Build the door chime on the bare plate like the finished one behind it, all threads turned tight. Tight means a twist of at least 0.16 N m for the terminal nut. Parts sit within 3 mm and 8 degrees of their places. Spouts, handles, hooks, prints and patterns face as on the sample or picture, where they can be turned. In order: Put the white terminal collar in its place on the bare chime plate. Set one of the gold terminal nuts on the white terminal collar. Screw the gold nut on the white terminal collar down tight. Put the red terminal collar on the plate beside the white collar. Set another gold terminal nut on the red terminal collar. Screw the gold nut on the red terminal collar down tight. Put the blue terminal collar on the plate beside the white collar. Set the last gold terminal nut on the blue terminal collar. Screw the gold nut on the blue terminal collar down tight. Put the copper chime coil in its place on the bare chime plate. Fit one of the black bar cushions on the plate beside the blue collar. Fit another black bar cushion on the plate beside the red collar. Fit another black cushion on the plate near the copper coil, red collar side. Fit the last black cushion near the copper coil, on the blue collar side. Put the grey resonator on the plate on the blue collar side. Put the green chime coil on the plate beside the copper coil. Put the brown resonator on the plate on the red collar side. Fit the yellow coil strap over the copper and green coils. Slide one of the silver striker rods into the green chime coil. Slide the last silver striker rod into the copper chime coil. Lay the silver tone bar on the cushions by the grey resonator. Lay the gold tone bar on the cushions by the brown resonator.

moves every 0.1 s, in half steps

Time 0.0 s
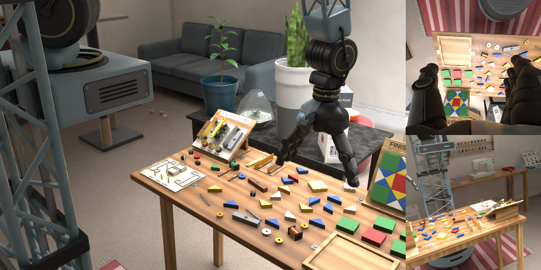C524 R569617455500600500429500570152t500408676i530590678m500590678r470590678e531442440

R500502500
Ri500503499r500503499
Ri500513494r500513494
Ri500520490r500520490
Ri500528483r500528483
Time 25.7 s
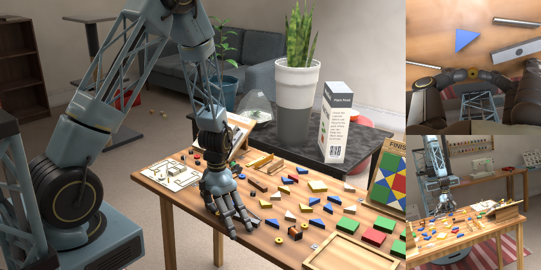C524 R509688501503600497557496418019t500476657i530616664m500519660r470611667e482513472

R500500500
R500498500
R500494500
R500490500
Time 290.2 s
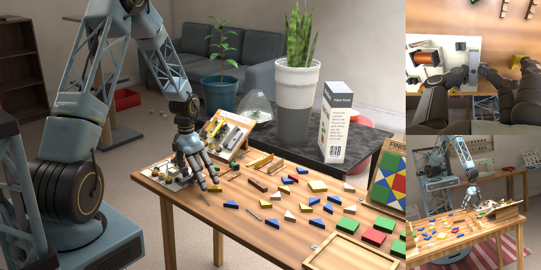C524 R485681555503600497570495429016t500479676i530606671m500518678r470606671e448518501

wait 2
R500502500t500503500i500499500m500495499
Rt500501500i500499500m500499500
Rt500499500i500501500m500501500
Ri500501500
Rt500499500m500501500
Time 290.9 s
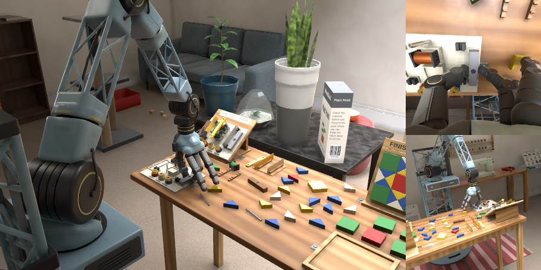C524 R485681555503600497570495429019t500478676i530606671m500520678r470606671e448518501

Rt500498500m500501500
Rt500496500m500504500
Rt500496500m500503500
R500502500t500496500
hold
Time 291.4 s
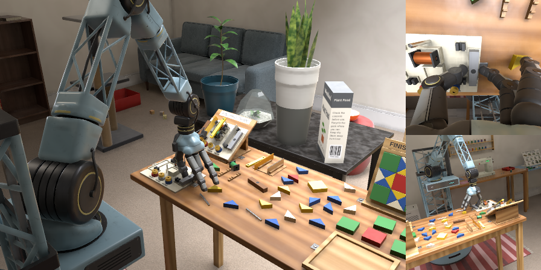C524 R485681555503600497570495429025t500475676i530606671m500523678r470606671e448518501

hold
R507484503t500497500i500504497m500503500r500504497
R519466511t500493500i500511492m500507500r500511492
R550462526501510503500t500493500i500513490m500507500r500514490
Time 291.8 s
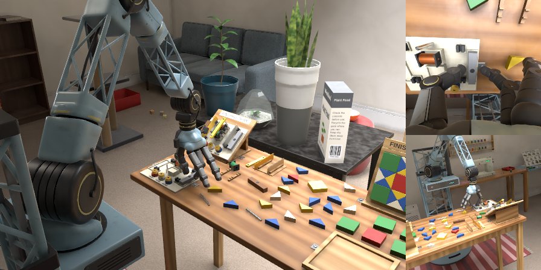C524 R487676556503600497570496429034t500470676i530613666m500527678r470613666e448517500

R576472540503520503500t500495500i500512491r500512491
R597486552503526503500t500498500i500509493r500508494
R604488557503524503500r500504496e550526511
R606492558503524503500r500502498e554532515
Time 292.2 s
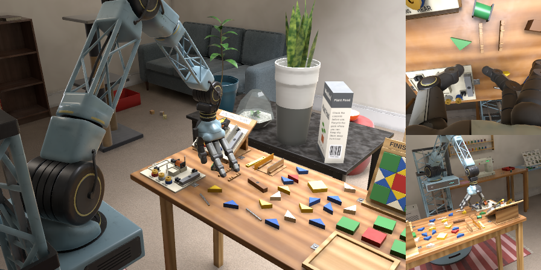C524 R506672567500600498557498418040t500467676i530624658m500530679r470622660e456522502

R607496556505524502500i500501499r500502498
R599500552506526501500r500505496
R588504548506526501500
R565512535r500503497
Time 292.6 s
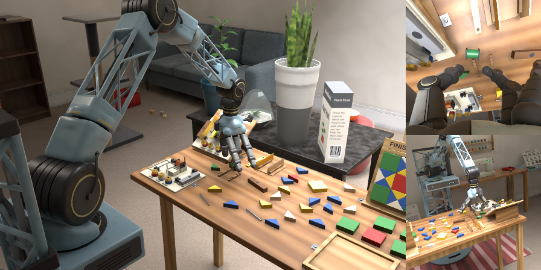C524 R525672577499600501542501409040t500467676i530624657m500530679r470624657e466531508

R539518521
R515516511503500499500
hold
hold
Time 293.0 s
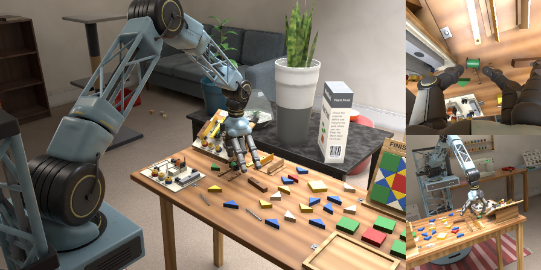C524 R528674579499600502541502409040t500467676i530624657m500530679r470625657e469535510

hold
R500502500500500500500
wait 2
R502516501
R501530503
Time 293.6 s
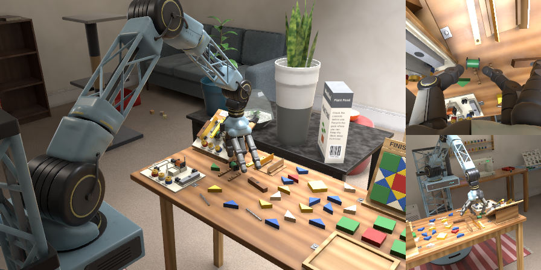C524 R528674579499600502541502409040t500467676i530624657m500530679r470625657e470536510

R501538503500498500500
R502532501
R501518498
hold
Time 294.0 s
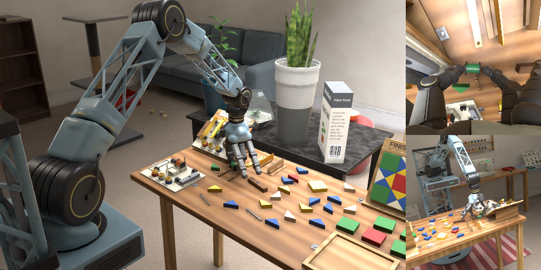C524 R529681579499600502542502409040t500467676i530624657m500530679r470625657e471539512

hold
R500502500t500502500m500497500
Rt500505500m500494500
Rt500505500
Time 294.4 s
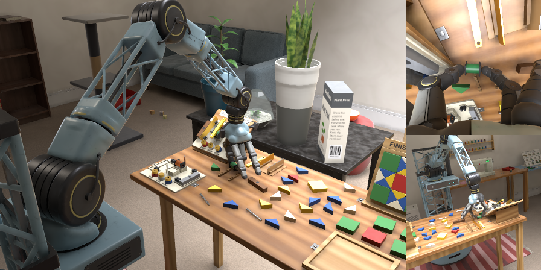C524 R529681579499600502542502409036t500468676i530624657m500528679r470625657e471539512

Rt500505500m500494500
Rt500502499m500496498r500499501
Rt500504498i500494505m500493497r500494505
Ri500493506r500493506
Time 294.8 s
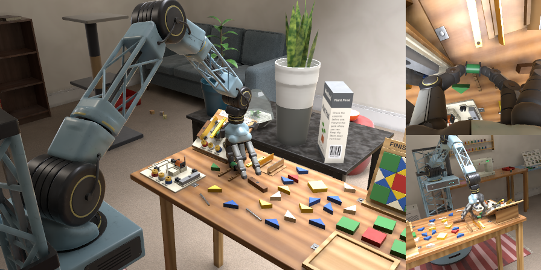C524 R529681579499600502542502409032t500470676i530622659m500526678r470622659e471539512

Rt500505499i500492506m500493498r500492506
Ri500492506r500492506
Ri500492506r500492506
Ri500492505r500492505
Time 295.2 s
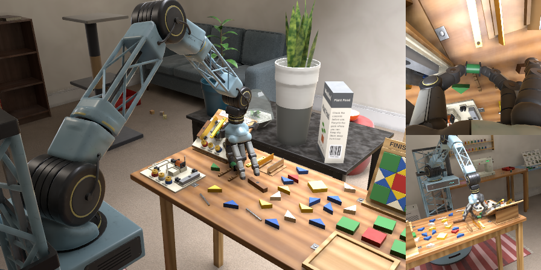C524 R529681579499600502542502409032t500470676i530612667m500526678r470612667e471539512

Ri500493504r500492505
R500500500
R500498500
R500494500i500499501
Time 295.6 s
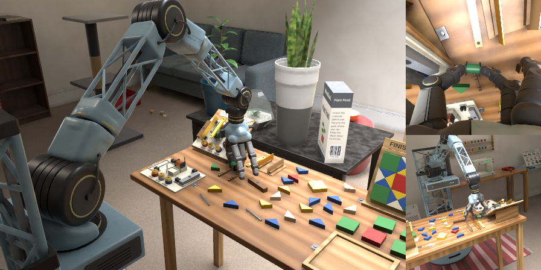C524 R529681579499600502542502409032t500470676i530606670m500526678r470606670e471539512

R500490500
R497480497
R489464491
R464450487500498500500
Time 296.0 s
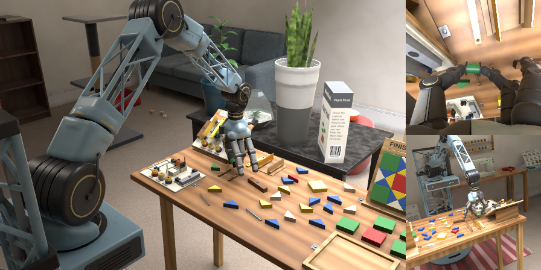C524 R527675578499600502542502409032t500470676i530606671m500526678r470606671e470536510

R431446483500490500500
R403454481500484500500
R386462481499480502500
R381472483497478501500
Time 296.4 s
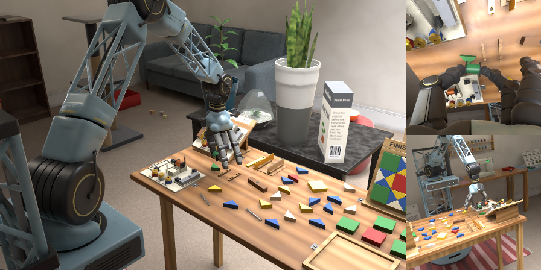C524 R508666574499600503552503415032t500470676i530606671m500526678r470606671e459524503

R378482484497478501500
R376494485500478500500
R376504483500478500500
R380516484499478502500e457470473
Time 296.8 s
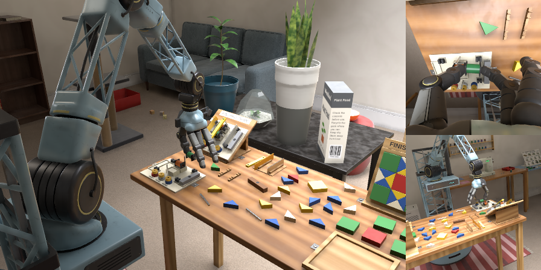C524 R486664571499600502563503422032t500470676i530606671m500526678r470606671e447516498

R388524486497480501500e475478478
R416532487499484502500e491488485
R450538493e498498499
R482536496e502504505
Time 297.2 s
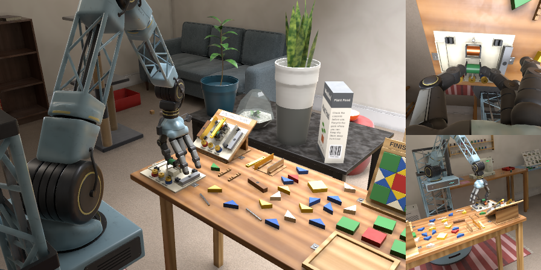C524 R468671569498600502571502430032t500470676i530606671m500526678r470606671e444515498

R497522501e501500498
R500506500500500500500e500492491
hold
hold
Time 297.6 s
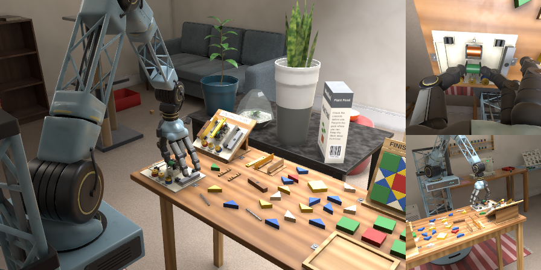C524 R468672569498600501571502430032t500470676i530606671m500526678r470606671e445516499

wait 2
R498506499
R498510499499500502500
R498512499
R500512500
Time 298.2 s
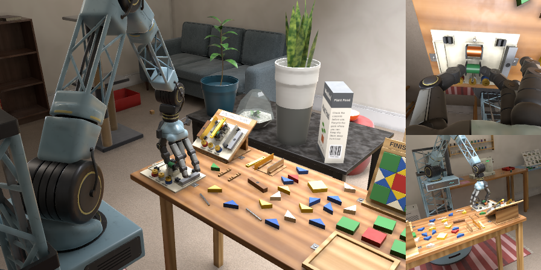C524 R468674569497600501571503430032t500470676i530606671m500526678r470606671e445517500

R500512500
R500512500
hold
R501504498
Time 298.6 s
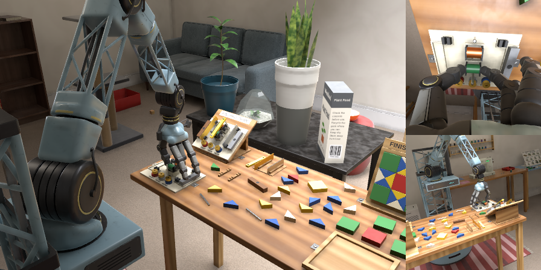C524 R468676569497600501571503430032t500470676i530606671m500526678r470606671e446518501

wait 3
Rt500502499m500497499
R500500500t500501500m500499500
Rt500499500m500501500
Rt500499500
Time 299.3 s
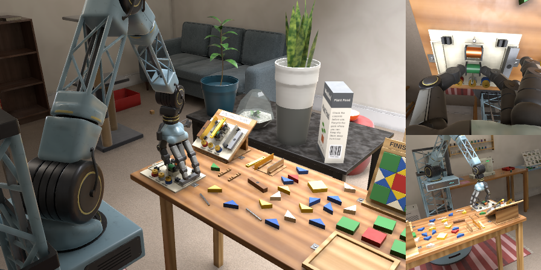C524 R468676569497600501571503430033t500470676i530606671m500527678r470606671e446517501

Rt500498500m500501500
Rm500501500
Rt500496500m500503500
Rt500498500
Ri500509494m500503500r500509494
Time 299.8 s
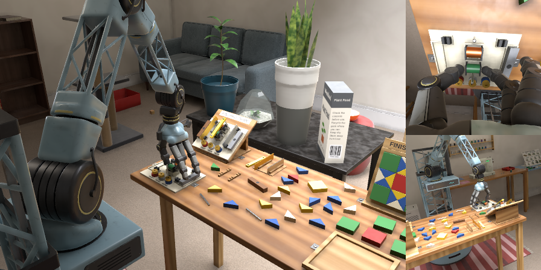C524 R468675569497600501571503430039t500467676i530606671m500529678r470606671e446517501

Ri500514491r500513491
Ri500514490r500513491
R500490500t500504500i500511491m500495500r500512491
R502466501t500506500m500494500
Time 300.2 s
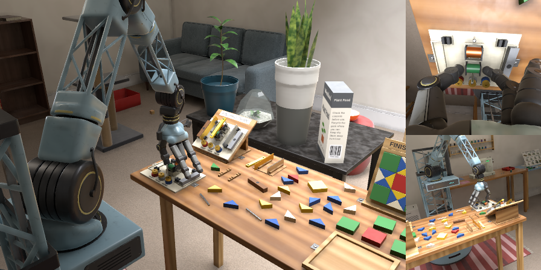C524 R468675569497600501571503430040t500467676i530619662m500530678r470621660e446517501

R518446495500494500500m500494500
R546442485500484500500t500502499m500496499
R579458476499468497500t500505499i500500499m500493498r500497503
R601478470498450495500t500501500i500503497m500498500r500499500
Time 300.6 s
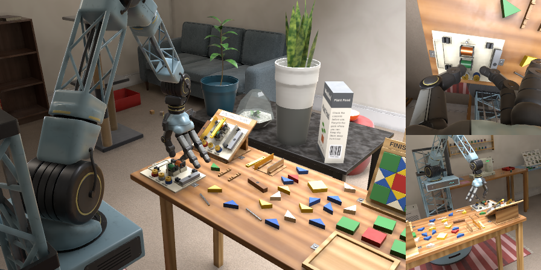C524 R476664566498600501578502438028t500472676i530621661m500523678r470624657e448512493

R613494467498440495500t500501500i500505496m500501500r500500499
R621500464498438495500i500503497m500503501r500502498
R624504461498440495500i500505496
R624506463499440493500
